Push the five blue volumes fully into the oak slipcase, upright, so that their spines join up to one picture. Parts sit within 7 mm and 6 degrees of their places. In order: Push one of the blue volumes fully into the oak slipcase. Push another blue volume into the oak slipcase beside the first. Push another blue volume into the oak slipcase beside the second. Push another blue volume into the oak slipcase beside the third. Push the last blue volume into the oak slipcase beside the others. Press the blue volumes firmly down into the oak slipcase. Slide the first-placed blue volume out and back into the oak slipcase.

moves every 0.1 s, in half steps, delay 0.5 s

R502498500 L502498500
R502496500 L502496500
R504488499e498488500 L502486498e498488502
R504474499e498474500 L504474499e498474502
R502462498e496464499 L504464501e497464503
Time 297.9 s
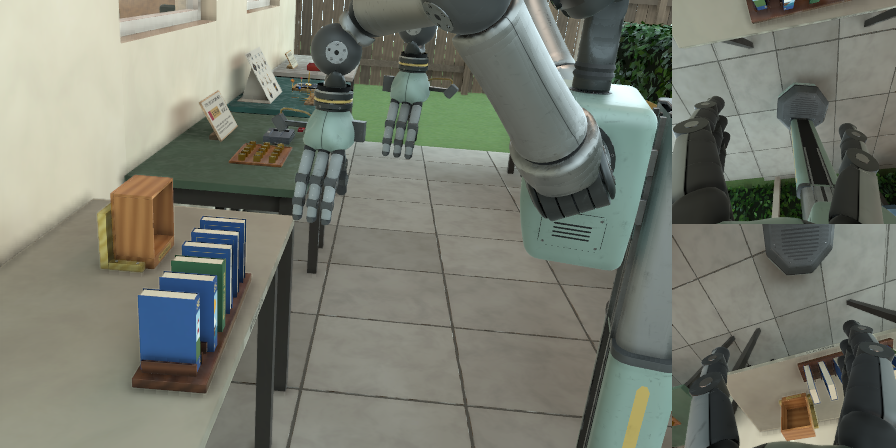C520 R541581593500600500469500405126t500425645i523574647m500574647r477574647e598497643 L502585508500600501531500595126t500576645i523426647m500426647r477426647e536502441

R502454500e498460500 L504454501e499458504
R502446500e500456498 L502444500e501454504
R502450500e500456498 L502450498e500456502
R502458500e498458500 L502458498e497458503
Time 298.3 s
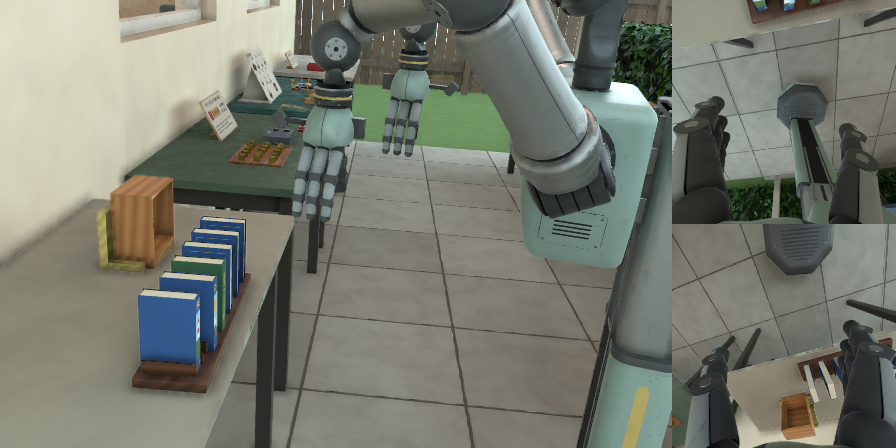C520 R541579593501600500469500405126t500425645i523574647m500574647r477574647e599496642 L502583508500600501531500595126t500576645i523426647m500426647r477426647e536501441

R502460498e496460499 L502460500e497460503
R502458498e498460500 L502456500e497458503
R504458501e498460500 L502458500e497460503
R504460501e498460500 L504460501e498460502
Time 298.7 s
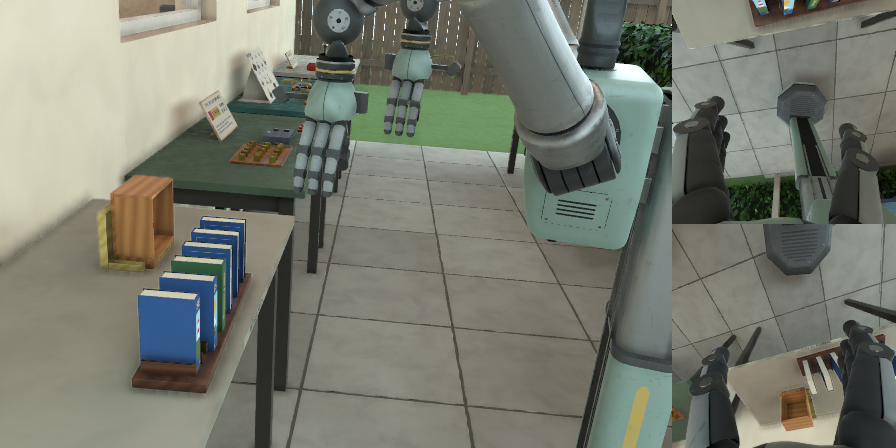C520 R541567593501600500469500405126t500425645i523574647m500574647r477574647e599485642 L502572508500600501531500595126t500576645i523426647m500426647r477426647e537490441

R502460500e496460499 L504460501e497460503
R502458500e496460499 L502458498e498460502
R502458498e496460499 L502458498e498460502
R502458498e498460500 L502458500e497460503
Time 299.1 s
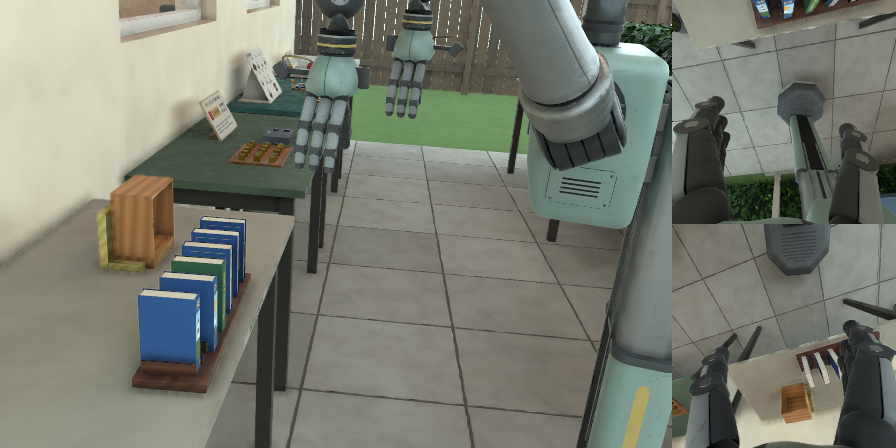C520 R541560593501600500469500405126t500425645i523574647m500574647r477574647e599478642 L502564508500600501531500595126t500576645i523426647m500426647r477426647e537483441

R504458501e498460500 L502458500e497460503
R504462501e496462499 L504462499e497460503
R502462498e496460499 L504462501e498460502
R502462498e496460499 L502462500e497460503
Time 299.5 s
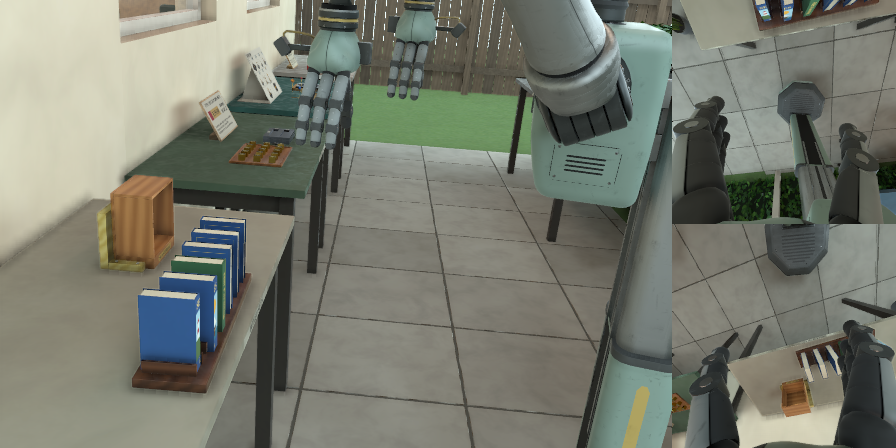C520 R541551593501600500469500405126t500425645i523574647m500574647r477574647e599469642 L502555508500600501531500595126t500576645i523426647m500426647r477426647e537474441

R504470501e493464503 L502468498e493464503
R504482501e493476503 L504480499e494476501
hold
R502498498 L502498500
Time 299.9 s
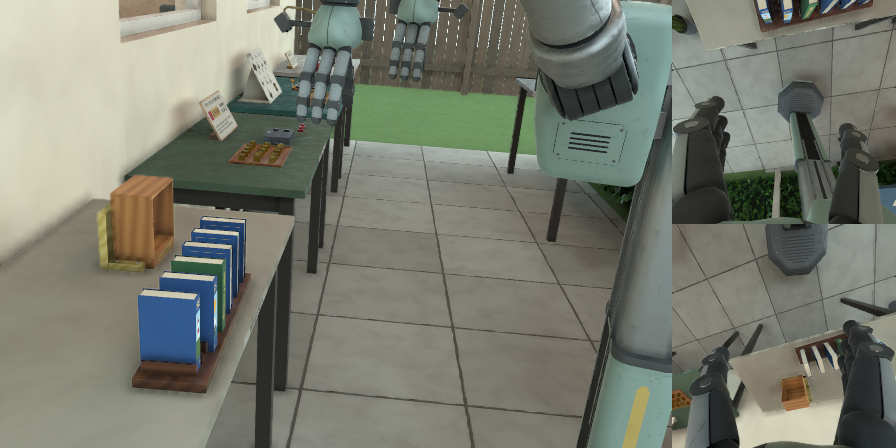C520 R541542593501600500469500405126t500425645i523574647m500574647r477574647e599460642 L502547508500600501531500595126t500576645i523426647m500426647r477426647e537465441

hold
hold
hold
B501499500
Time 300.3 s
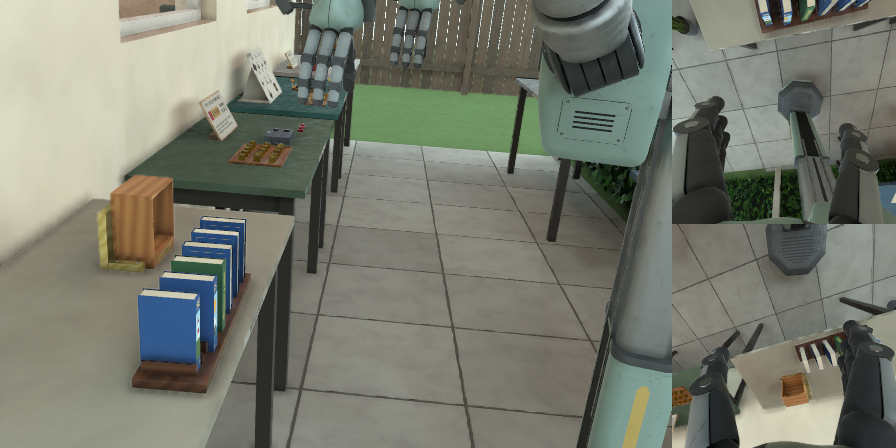C520 R541537593501600500469500405126t500425645i523574647m500574647r477574647e598453643 L502541508500600501531500595126t500576645i523426647m500426647r477426647e536458441

B505496502
B511491504
B519484507
B527478509
B533472511
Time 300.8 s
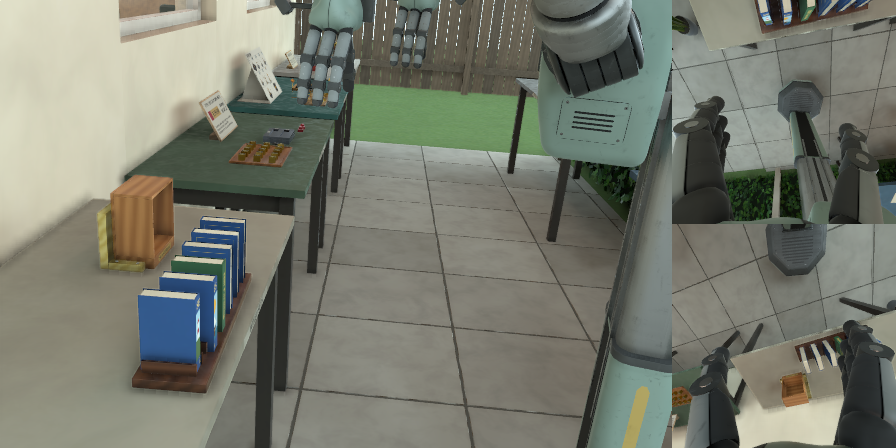C520 R541537593501600500469500405126t500425645i523574647m500574647r477574647e598453643 L502541508500600501531500595126t500576645i523426647m500426647r477426647e536458441

B538468513
B543465515
B547462517
B550459518
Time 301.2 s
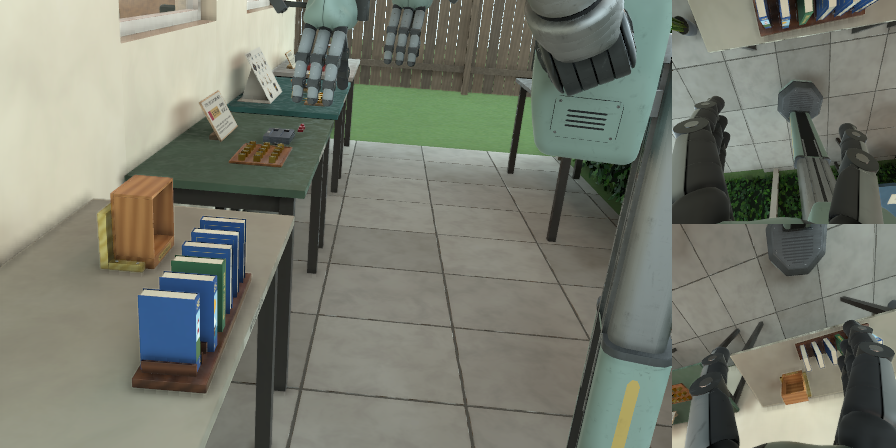C520 R536537597500600500470501405126t500425645i523574647m500574647r477574647e594453647 L499541512499600501529499596126t500576645i523426647m500426647r477426647e534458445

B552458518
B554457519
B552457518
B551457518
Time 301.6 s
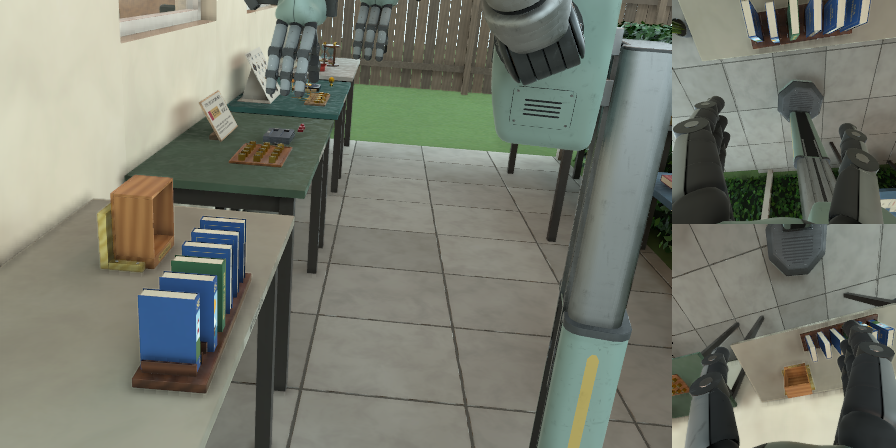C520 R520537614501600500474500403126t500425645i523574647m500574647r477574647e578453664 L486541527500600500525500597126t500576645i523426647m500426647r477426647e525458460

B550459517
B547462517
B542465515
B537470513
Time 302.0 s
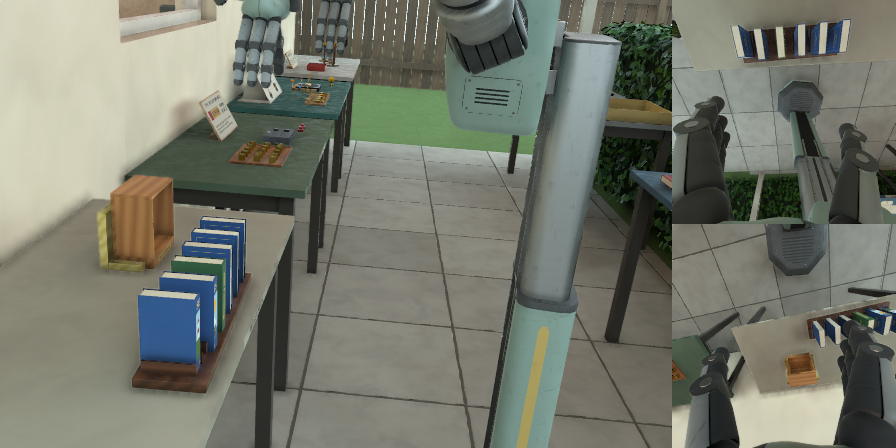C520 R499537633501600500480500402126t500425645i523574647m500574647r477574647e554453685 L470541544500600501520500598126t500576645i523426647m500426647r477426647e513458478

B532474511
B525479509
B518485506
B511491504
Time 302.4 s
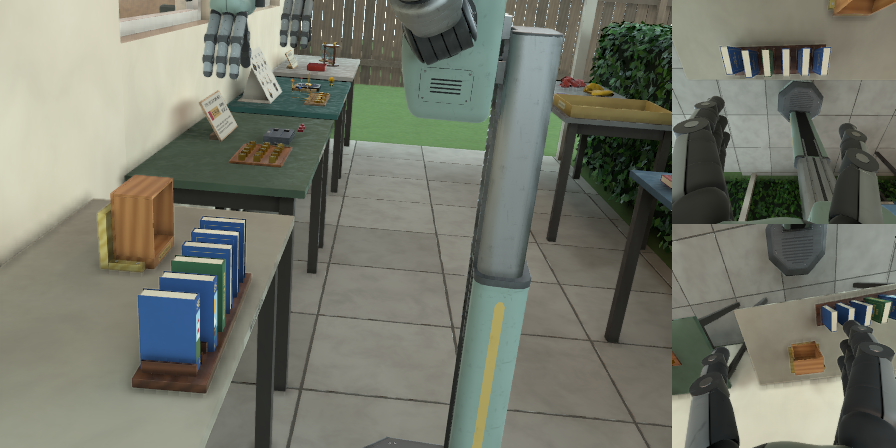C520 R477537652501600500485500401126t500425645i523574647m500574647r477574647e526453709 L453541561500600500514500599126t500576645i523426647m500426647r477426647e498458500

hold
hold
hold
hold
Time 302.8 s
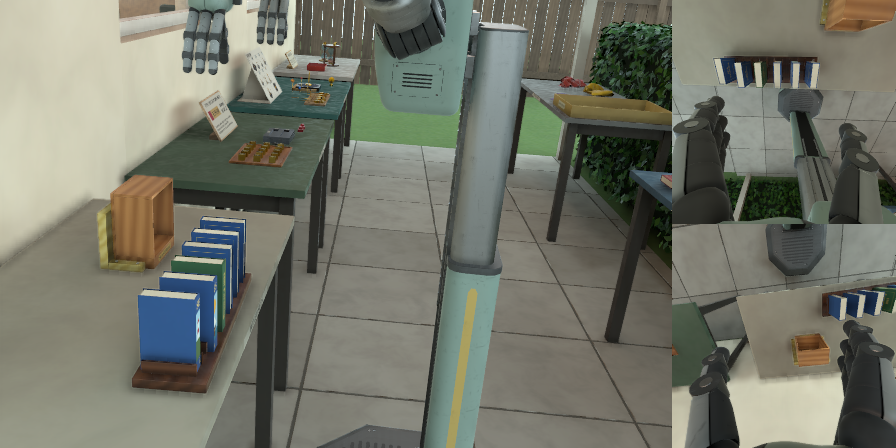C520 R466537659501600500488500401126t500425645i523574647m500574647r477574647e515453718 L444541568500600500512500599126t500576645i523426647m500426647r477426647e492458507

hold
hold
hold
hold
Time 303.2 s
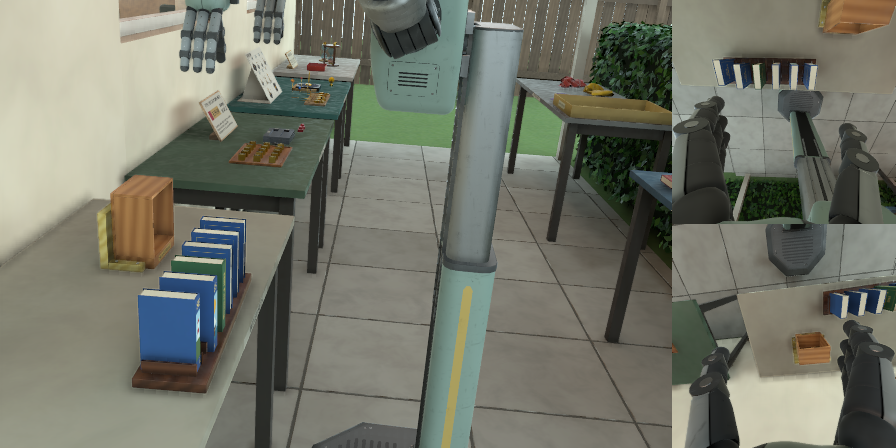C520 R465537660500600500488500401126t500425645i523574647m500574647r477574647e511453720 L444541569499600501511500599126t500576645i523426647m500426647r477426647e491458509

hold
hold
R503504497497496497500t500502500i500498500m500498500r500498500 L504506493t500498500i500502500m500502500r500502500
R501516496491492494500t500505500i500495500m500495500r500495500 L501518486t500494500i500506500m500506500r500506500
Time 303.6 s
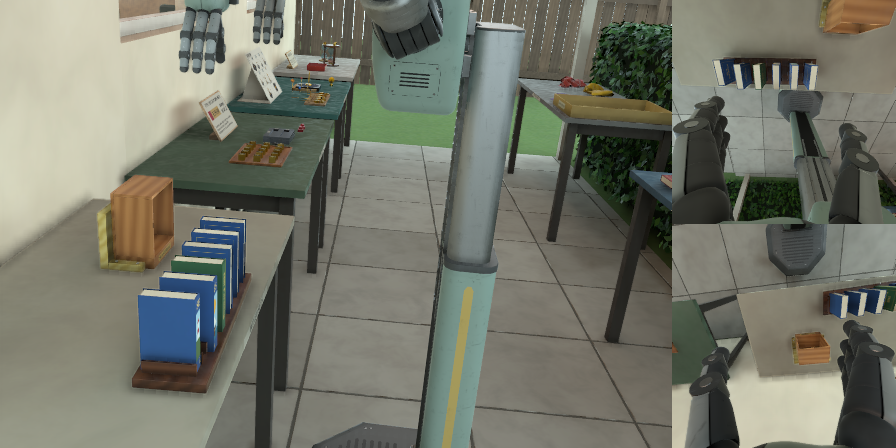C520 R464537660501600500488500401126t500425645i523574647m500574647r477574647e511453720 L443541569500600500511500599126t500576645i523426647m500426647r477426647e490458510

R500536492478484487500t500508500i500492500m500492500r500492500 L499544467t500491500i500509500m500509500r500509500
R499554485463474481500t500510500i500490500m500490500r500490500 L498568446500498500500t500490500i500510500m500510500r500510500
R498568481450472476500t500510500i500489500m500489500r500489500 L499584432t500490500i500510500m500510500r500510500
R499574479445476473500t500508500i500489500m500489500r500489500e466594560 L500590426500498500500t500492500i500510500m500510500r500510500e492570443
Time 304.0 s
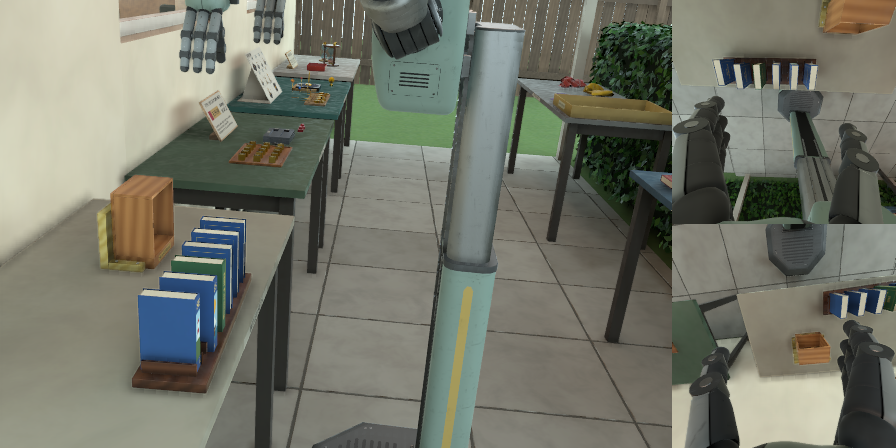C520 R465537660501600499490499401126t500425645i523573647m500573647r477573647e511453720 L444542568499600500511500599126t500575645i523426647m500426647r477426647e490458509

R501576478441482472500t500507499i500489499m500489499r500489499e469600555 L503594425t500493500i500511500m500511500r500511500e496576444
R503574478439490472500t500506499i500489499m500489499r500489499 L503594423t500494500i500511500m500511500r500511500
R502574480439498472500t500506500i500489500m500489500r500489500 L503594423498498502500t500494500i500511500m500511500r500511500
R502574480439504470500t500507499i500489500m500489500r500489500 L503592425t500493500i500511500m500511500r500511500e508584455
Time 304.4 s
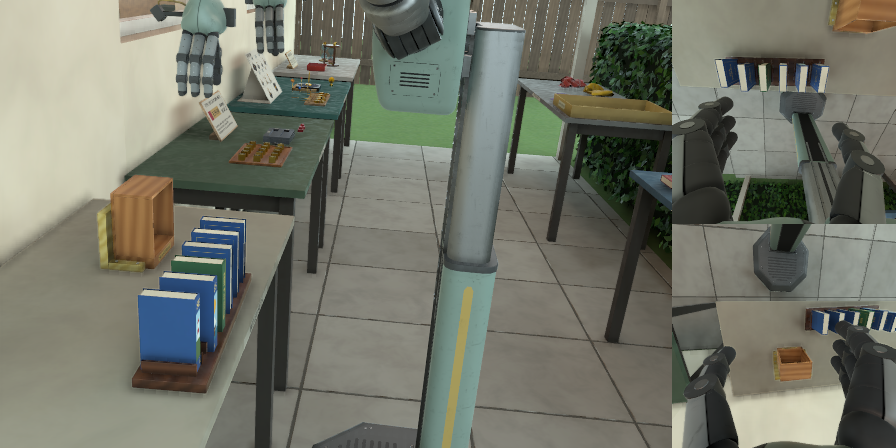C520 R465546657514597480502480402112t500434646i523563647m500563647r477563647e507461727 L443553560500600501510499599111t500566645i523437647m500437647r477437647e490464504

R502574480439510470500t500509499i500489500m500489500r500489500 L501592424500498500500t500492499i500511500m500511500r500511500e513596454
R502574480442516468500t500510500i500495500m500495500r500495500 L501594424500498500500t500491499i500512500m500512500r500512500e517590461
R502566480447520470500t500510500i500495500m500495500r500495500 L499586430t500490500i500512500m500512500r500512500e522578468
R506562483454522469500t500510500i500496500m500496500r500496500 L501580433498498502500t500490500i500510500m500510500r500510500e517568479
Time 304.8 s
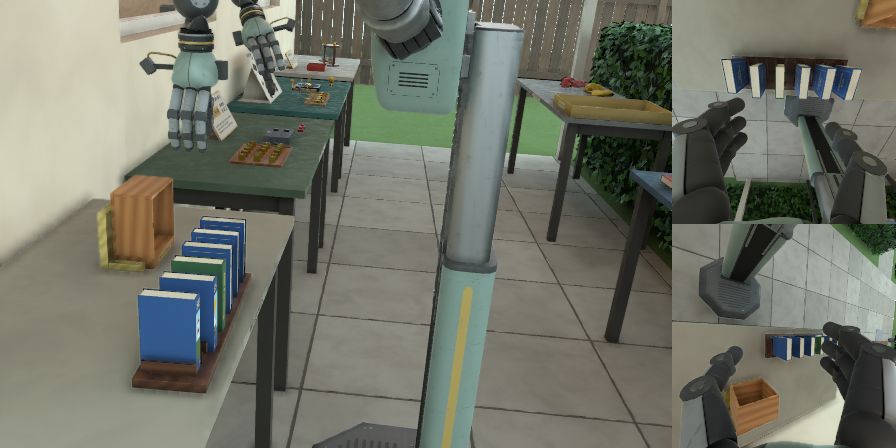C520 R465563651537574444504438422090t500442645i523550646m500550646r477550646e500483739 L442574543500600501509499600091t500558646i523449647m500449647r477449647e490480491

R505556485458524470500t500510500 L501574439t500490500i500505500m500505500r500505500e516556485
R505554485461526471500t500503500i500497500m500497500r500497500e529616498 L503572441500498502500t500490500i500504500m500504500r500504500e517546489
R507552485463528471500i500499500m500499500r500499500e537616492 L502566445t500490500e514538493
R506550483466530470500t500502500e548614488 L500552455500498500500t500499500e505528495
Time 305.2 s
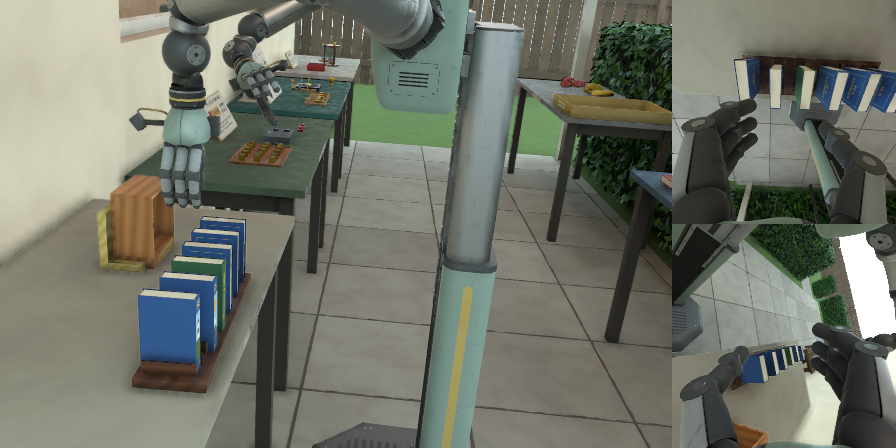C520 R465578646543532416480412456072t500451645i523540646m500540646r477540646e497510745 L441595526500600501508499600070t500550645i523462647m500462647r477462647e494499481

R506550483468532468500t500507500i500497500m500497500r500497500 L501540467t500492499i500505499m500505499r500505499
R506550483471534467500t500501500i500499500m500499500r500499500 L500526480t500498500i500500499m500500499r500500499
R508552483471538465500t500501500 L502512490t500495500i500499500m500499500r500499500
R509554479471540463500t500501500i500501500m500501500r500501500 Lt500494499i500501500m500502500r500502500
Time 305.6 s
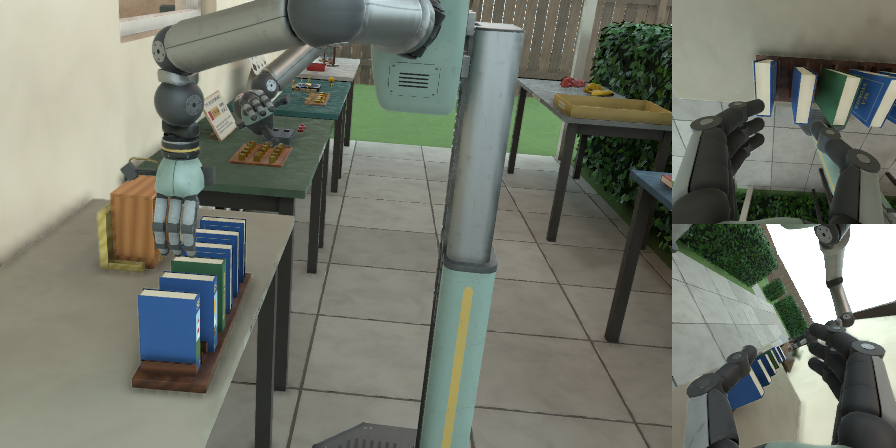C520 R465591641528493404453412493060t500459645i523536646m500536646r477536646e503541746 L441613511500600500506500600050t500538645i523470647m500470647r477470647e500514476

R509554477472544459500t500501500 Lt500486497i500507499m500507499r500507499
R507554477473548455500 Lt500499500i500499500m500499500r500499500
R507556477478550452500
R507554477482550451500e585558443
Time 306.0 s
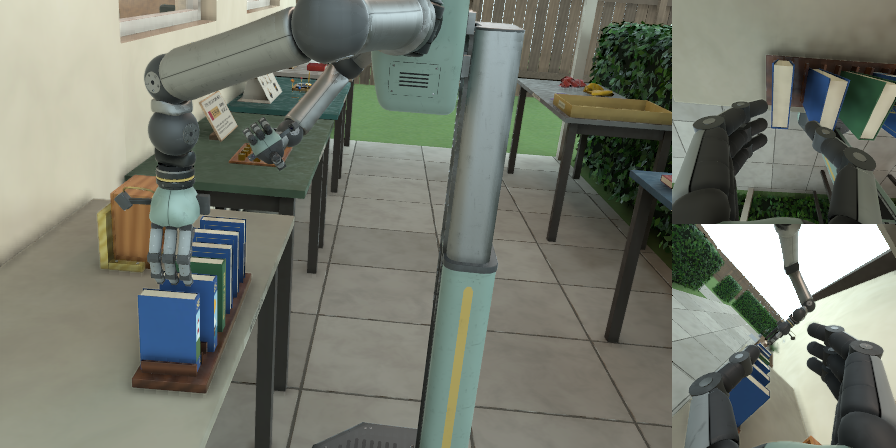C520 R466601638503471404437425521055t500462645i523535646m500535646r477535646e513559743 L441620505500600500506500600043t500534645i523473646m500473646r477473646e500516475

R505552477484550451500
R505552477487550450500 Lt500501500
R506552475491550449500
R504548474495548450500 L502498500
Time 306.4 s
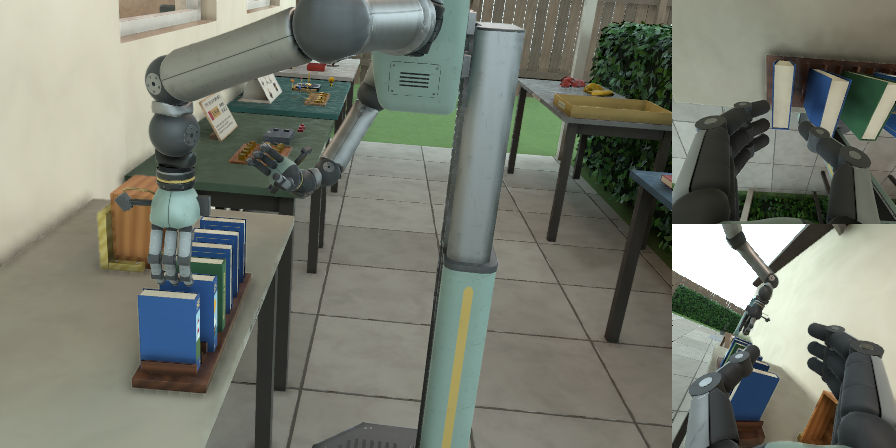C520 R467613634462459417431453555056t500462645i523536646m500536646r477536646e532580733 L441620505500600500506500600034t500527644i523474646m500475646r477475646e500517475

R504548474497548450500
R503546476499548449500
R503544478503544449500e543526409
R505540479504538454500e530522410
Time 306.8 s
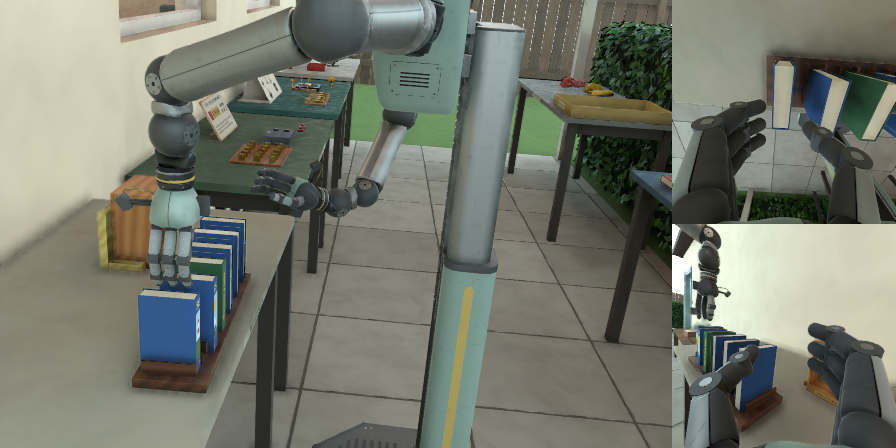C520 R467627629419477446448486584056t500462645i523536646m500536646r477536646e555592718 L441620505500600500506500600042t500531645i523471646m500471646r477471646e500516476

R503526488503526470500e517514434
R503512497501514486500
R502504500501506494500
hold
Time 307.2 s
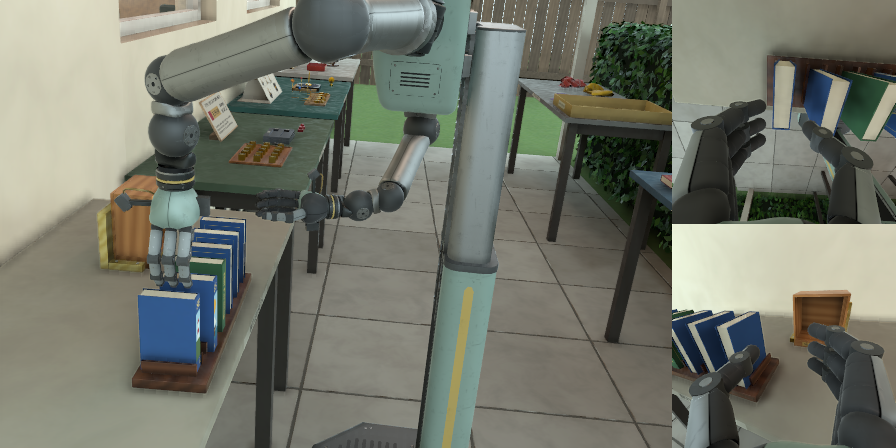C520 R467638624403511478478500598056t500462645i523536646m500536646r477536646e567598700 L441620505500600500506500600042t500531645i523471646m500471646r477471646e500516476

hold
hold
hold
hold
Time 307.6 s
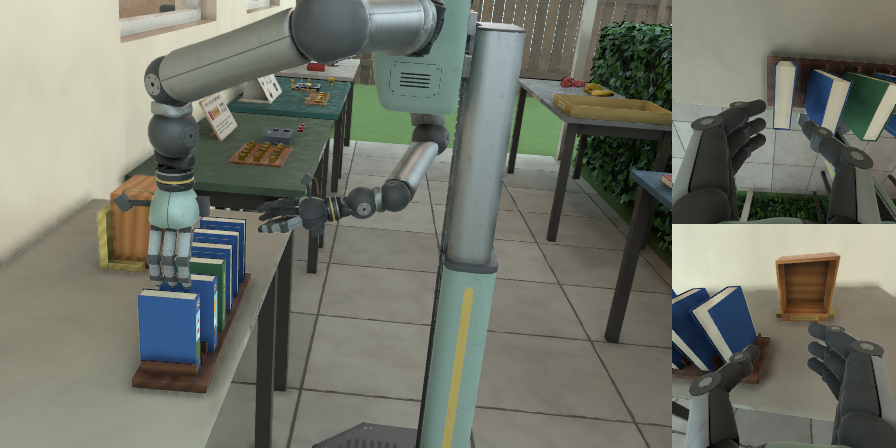C520 R468642622404525491491500600056t500462645i523536646m500536646r477536646e569600691 L441620505500600500505500600042t500531645i523471646m500471646r477471646e500516476

hold
L505496503
R503498503
L503496503
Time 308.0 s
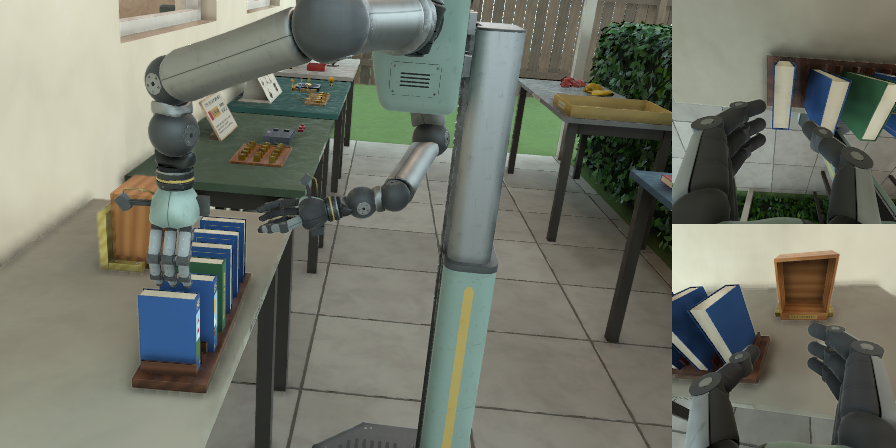C520 R467642622404526492491500600056t500462645i523536646m500536646r477536646e569600690 L441620505500600500506500600042t500531645i523471646m500471646r477471646e500516476

hold
hold
R500500500 L502506500
R498502502 L502518498
R493508503500498500500 L505544497
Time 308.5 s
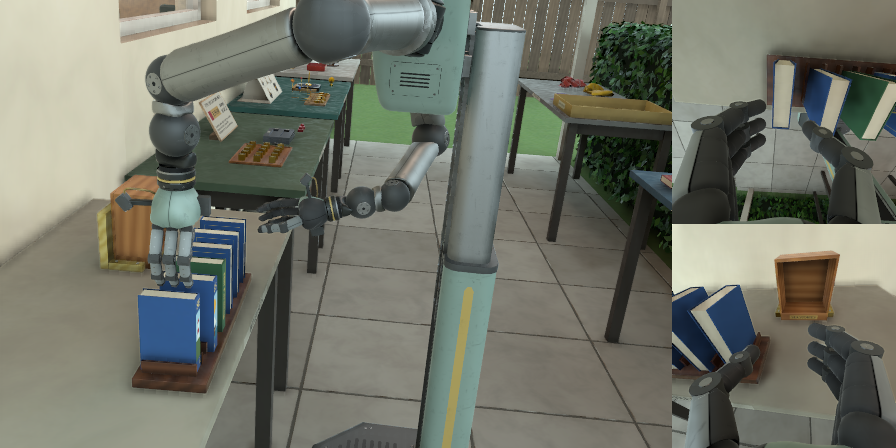C520 R467642622404526492491500600056t500462645i523536646m500536646r477536646e570600690 L441620505500600500505500600042t500531645i523471646m500471646r477471646e500517475

R489512502 L505564497t500499500i500501500m500501500r500501500
R487512503500498500500 L504564499t500495500i500505500m500505500r500505500
R489510502 L502552500500498502500t500492500i500508500m500508500r500508500e488522508
R495508503500498500500 L502528500t500489500i500511500m500511500r500511500e495520503
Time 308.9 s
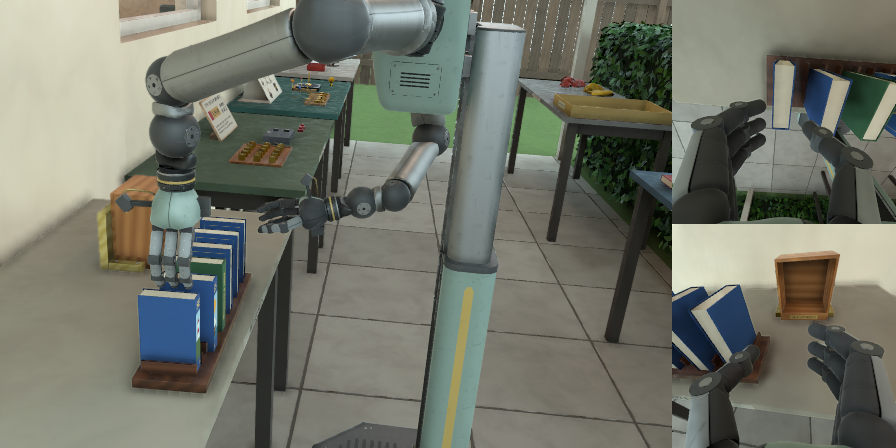C520 R467642622404526491491500600056t500462645i523536646m500536646r477536646e569600690 L441621505500600500506500600042t500531645i523471646m500471646r477471646e500517476

R500502502 L503508503t500496499i500501500m500501500r500501500e498512502
Lt500487496i500506498m500506498r500506498e500504500
R502500500 Lt500478490i500511496m500511496r500511496
Lt500472487i500516495m500516495r500516495
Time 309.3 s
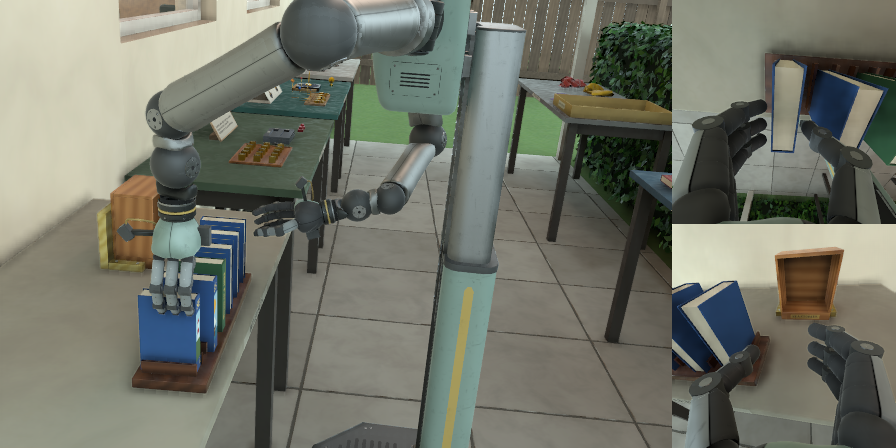C520 R465645622404526490490500599056t500462645i523536646m500536646r477536646e568601690 L441634504500600500505500600037t500529645i523473646m500473646r477473646e496519477

hold
Li500515495m500516495r500516495
L502490502
L502470502
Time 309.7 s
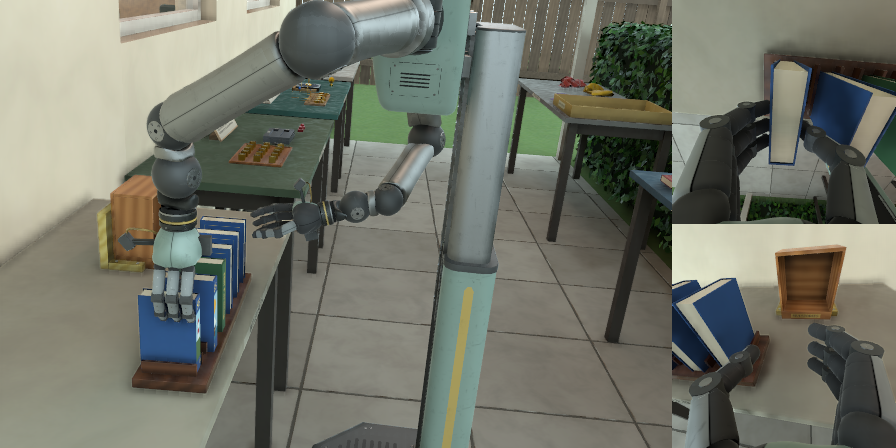C520 R464646622404526489489500599056t500462645i523536646m500536646r477536646e567601691 L441637505500600500505500600023t500520644i523479646m500479646r477479646e496522477

L502450502r500515495
R503498503 L502436502
L498428502
L487416503
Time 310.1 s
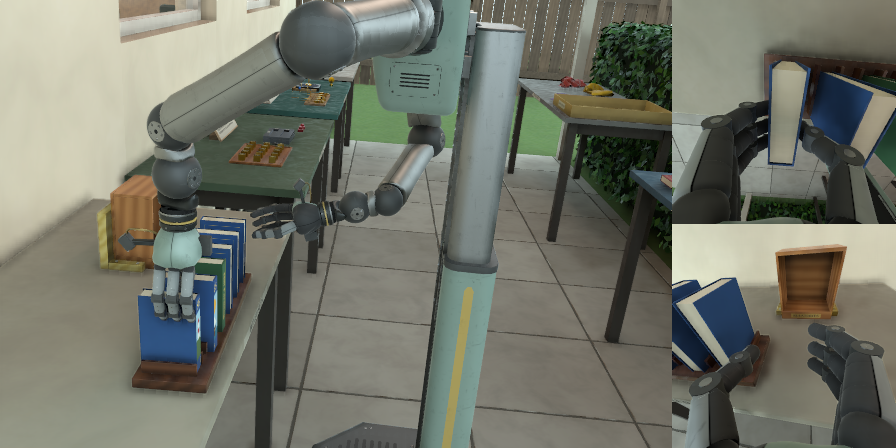C520 R464646622404526489489500599056t500462645i523536646m500536646r477536646e567601690 L441636505500600500505500600022t500520644i523480646m500480646r477480646e496522477

L474406504
L466390505
L465386511e479464512
L472402533e470458516
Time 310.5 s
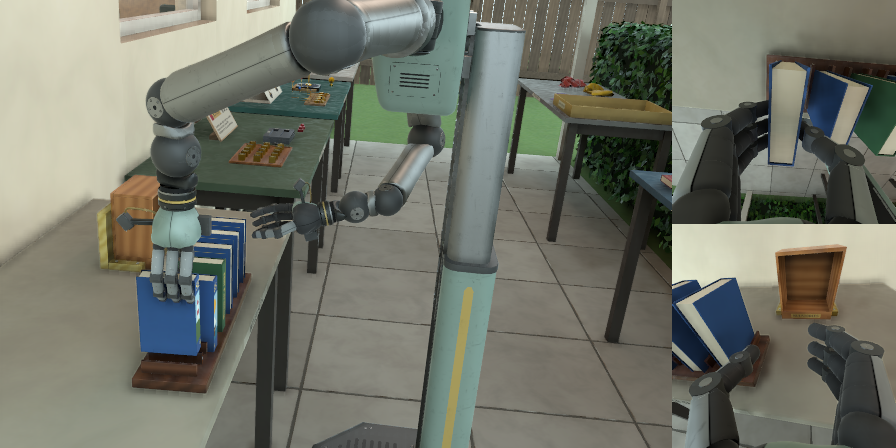C520 R464646622404526489489500599056t500462645i523536646m500536646r477536646e567601691 L441624504499600500504500600022t500520644i523480646m500480646r477480646e500519475

L482426560e462452522
L498460592e457460525
L507484616499502504500e452470530
L512496628e444466539
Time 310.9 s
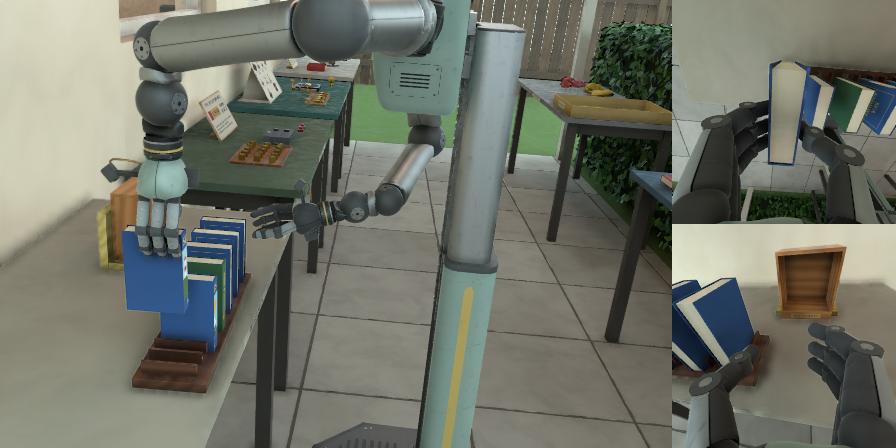C520 R464646622404526489489500599056t500462645i523536646m500536646r477536646e567601691 L435605505499600500504500600022t500520644i523480646m500480646r477480646e500516476

L512498630501500504500e438466548
L510496629501500504500e434470555
L512496628501500504500e430476566
L510496627501500504500e430478572
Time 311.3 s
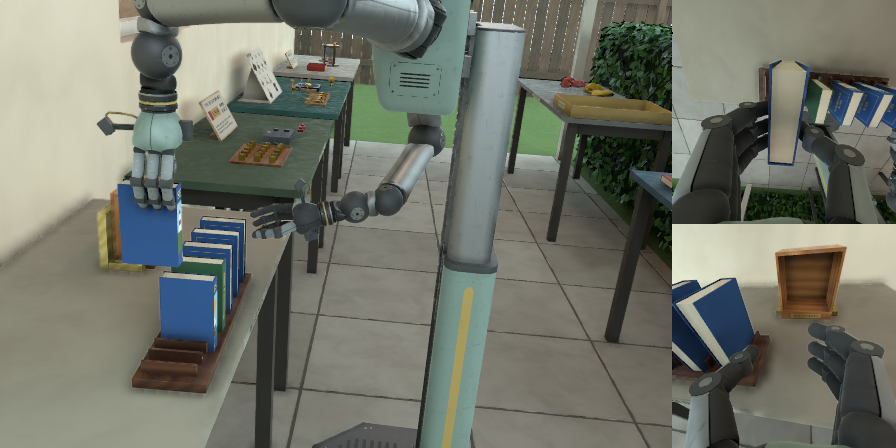C520 R464646622404526490489500599056t500462645i523536646m500536646r477536646e567601690 L432592524499600500505500600022t500520644i523480646m500480646r477480646e490506481

L512498630e428484582
L510496629501500504500e432484591
L510496627501500504500e438486601
L510496629501502504500e443490606
